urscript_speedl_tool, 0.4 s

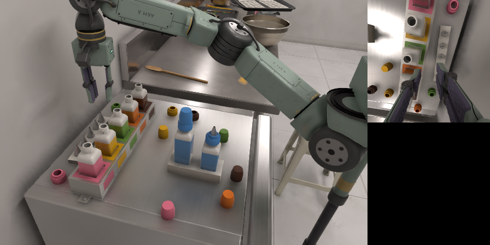R -204 379 643, 1 100 0, -100 1 6, 30. Base. Camera 538, 3 58 81, 100 -5 0

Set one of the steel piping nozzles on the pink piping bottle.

speedl(in_tool([0.154, 0.097, 0.063, 0.00, 0.00, -0.20]), a=5)
rq_move(193)
set_base([0.000, 0.000, 0.000])
